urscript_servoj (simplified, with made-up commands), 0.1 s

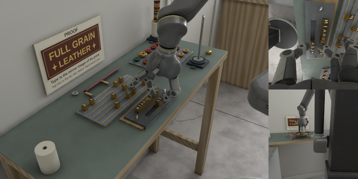R joints -34 19 15 123 -26 38 36, 391 327 60, 13 3 -99, 96 26 13, 21, tips 0 -23 176, 30 104 172, 0 21 178, -30 110 169. Torso joints 803. Base. Camera -170 885 631, 64 -51 -57, -64 -77 -3
servoj([-0.5920, 0.3286, 0.2551, 2.1544, -0.4552, 0.6670, 0.6238])
rq_move(220)
set_thumb([0.000, -0.023, 0.176])
set_index([0.030, 0.104, 0.172])
set_middle([0.000, 0.021, 0.178])
set_ring([-0.030, 0.110, 0.169])
set_torso([0.803])
set_base([0.000, 0.000, 0.0000])

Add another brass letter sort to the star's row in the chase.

servoj([-0.5768, 0.3290, 0.2587, 2.1258, -0.4513, 0.6994, 0.5873])
rq_move(221)
set_index([0.030, 0.122, 0.160])
set_ring([-0.030, 0.117, 0.164])
